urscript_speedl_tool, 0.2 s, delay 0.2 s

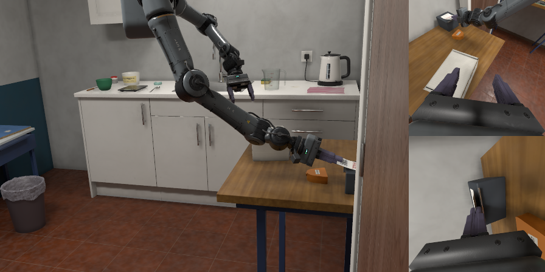R 426 478 1289, 89 31 -32, -29 95 11, 0. L 149 339 1735, 15 63 -76, -99 7 -14, 76. Base. Camera 572, -1 28 96, 100 5 0

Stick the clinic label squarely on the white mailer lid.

speedl(in_tool([-0.019, -0.121, -0.061, -0.01, -0.16, -0.06]), a=5) # right
rq_move(255) # right
speedl(in_tool([0.000, 0.000, 0.000, 0.00, 0.00, 0.00]), a=5) # left
rq_move(48) # left
set_base([0.000, 0.000, 0.00])
